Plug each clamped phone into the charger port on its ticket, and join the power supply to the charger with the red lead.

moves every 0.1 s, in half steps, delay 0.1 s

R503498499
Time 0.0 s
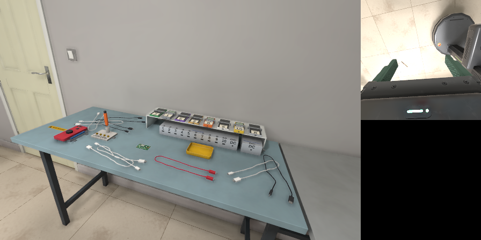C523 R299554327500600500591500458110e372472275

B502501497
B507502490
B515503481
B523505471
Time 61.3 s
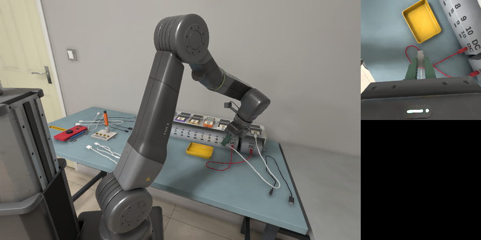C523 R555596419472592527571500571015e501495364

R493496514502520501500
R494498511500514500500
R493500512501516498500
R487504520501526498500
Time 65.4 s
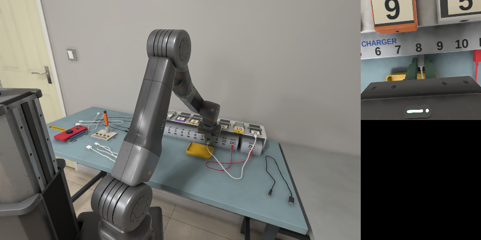C523 R546618458513592538594500467015e493501385

R504498509504500497500
R499498497498500499500
R497498496
R497498496
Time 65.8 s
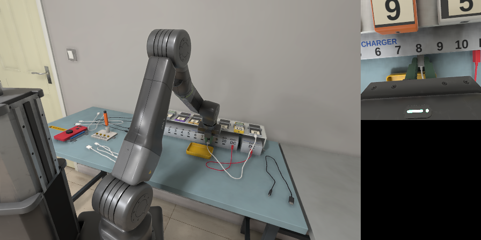C523 R546618458513592537594500467015e493501385

hold
hold
R499498497500500500510
hold
hold
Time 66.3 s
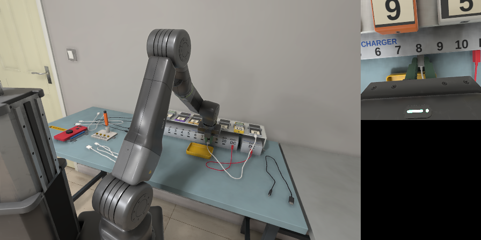C523 R546618458513592537594499467015e493501385

hold
hold
hold
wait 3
R498484492
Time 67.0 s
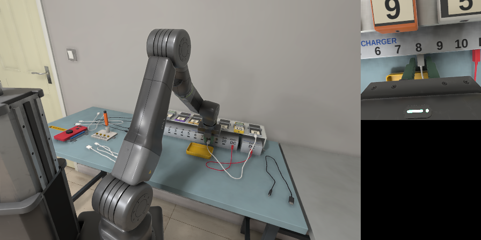C523 R546618458513592537594500467025e493501385

R495470484
R500466475502508501500
R509472471500518500506
R520482466500532500500
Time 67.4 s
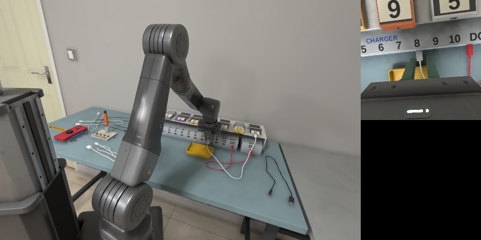C523 R546613454515592537593500463025e491498381

R529492459500544500500
R540496451500556500500
R545496445500562500500
R547496441500566500500
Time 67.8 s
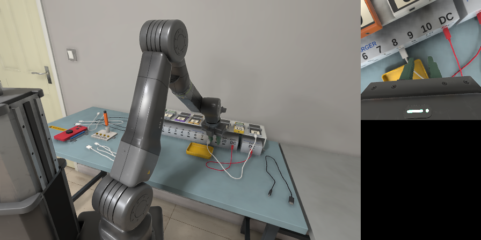C523 R553611445526592529575500433031e490497377

R548496439500568500500
R548496439500570500500
R548496439500570500500
R548496439501570498500
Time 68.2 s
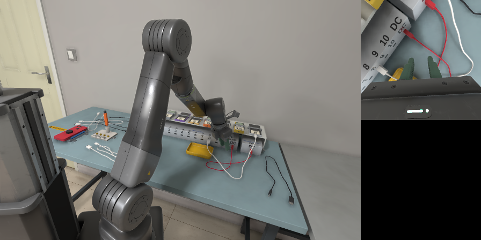C523 R563610432536592513533500406031e492496376

R546496438501568498500
R546496438500568500500
R548494439500568500500
R548496439500568500500
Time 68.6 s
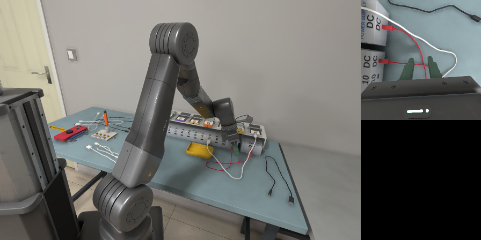C523 R574610419538592494483501401031e496498376

R545496440498568499500
R545494440498568499500
R545494440500568500500
R546496438500568500500
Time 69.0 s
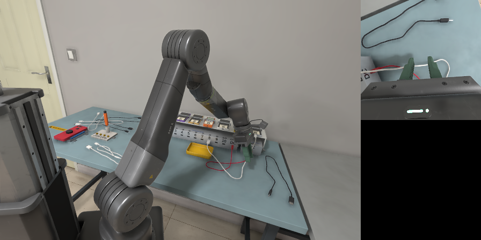C523 R584609407530592476437500422031e504501378

R546496438500568500500
R545496440500568500500
R545496440500568500500
R545496440498568499500
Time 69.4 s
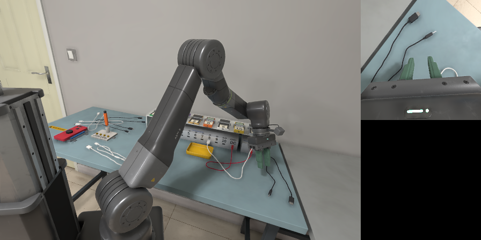C523 R594608394514592464407500463031e515506378

R545494440498568499500
R545494440500566500500
R542496441500564500500
R540496446500560500500
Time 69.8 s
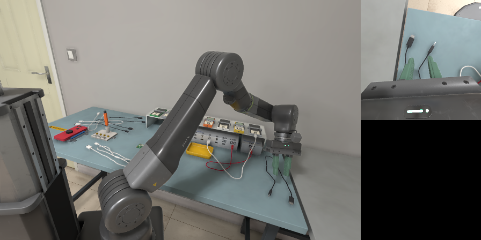C523 R604608382495592462401500513031e528513375

R535498455498552499500
R526506464498540499500
R518516474501530498500
R510524485501516498500
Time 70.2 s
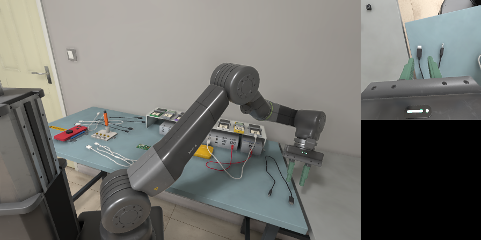C523 R611609373482592465412500547031e538520372

R503528495500506500500
R498520499
hold
hold
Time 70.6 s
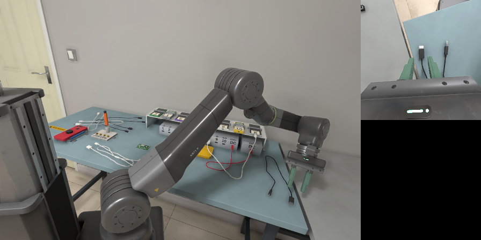C523 R612613372480592467414500551031e541523371

hold
R495508493500502500500
R490518488500504500500
R488530485500504500500
R488536485501504498500
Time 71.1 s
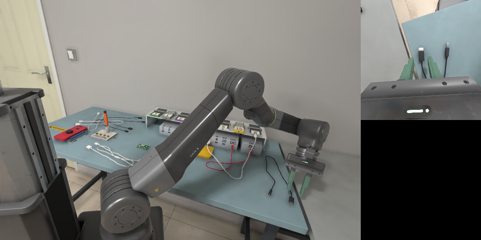C523 R611616370479592467415500553031e542523371

R490534488500504500500
R494526494500502500500
R498514499
hold
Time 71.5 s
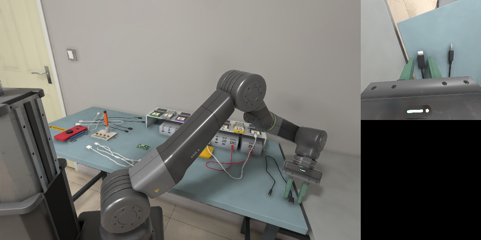C523 R610623368479592467416500555031e543524370

hold
R498498499500500500469
hold
hold
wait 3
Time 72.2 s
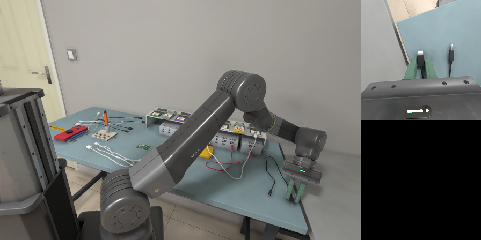C523 R610623368479592467416500555015e543525370

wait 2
R498484499
R497466501500498500500
R494454506500490500500
R489454512500480500500
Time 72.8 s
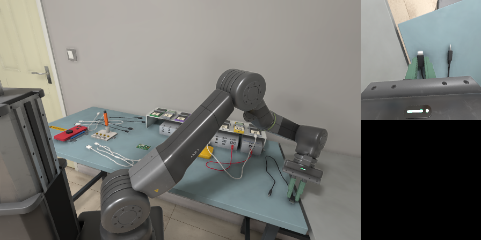C523 R610620368479592467416500554014e542523370

R481458524500466500500
R474460532500454500500
R470458540500442500500
R468456544500436500500
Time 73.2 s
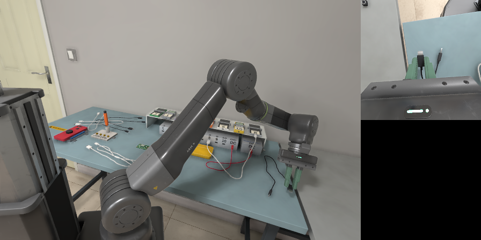C523 R606611373487592463406500533014e534517372

R466456548500432500500
R464458547500432500500
R464462547500432500500
R466468548502432501500
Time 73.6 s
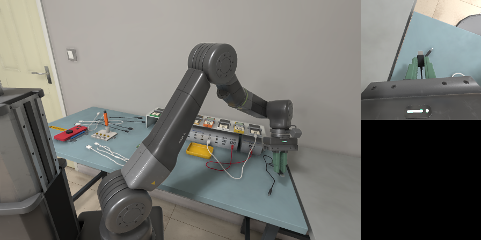C523 R599602384506592461401500484014e520507373

R466474548502432501500
R464480547502434501500
R464486547501432498500
R466490548501432498500
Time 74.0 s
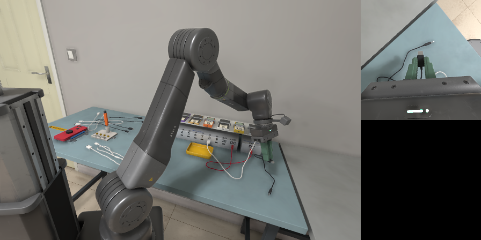C523 R592597394524592469422500438014e507500371

R463494548500432500500
R463498548500432500500
R466500548502432501500
R466498548502432501500
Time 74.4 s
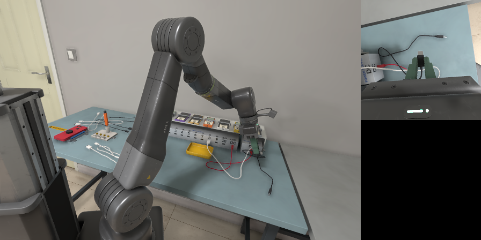C523 R585595405537592485462500407014e498496368

R464502547500432500500
R463506548500432500500
R463512548500432500500
R465516549502432501500
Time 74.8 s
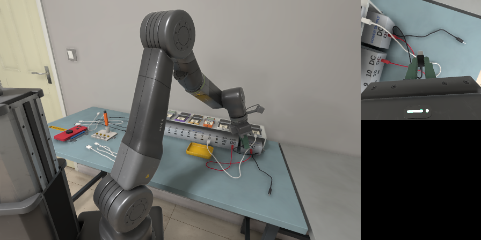C523 R577596416539592505512500401014e492493366

R463522548502432501500
R464528547500430500500
R464536547498430499500
R466540548500432500500
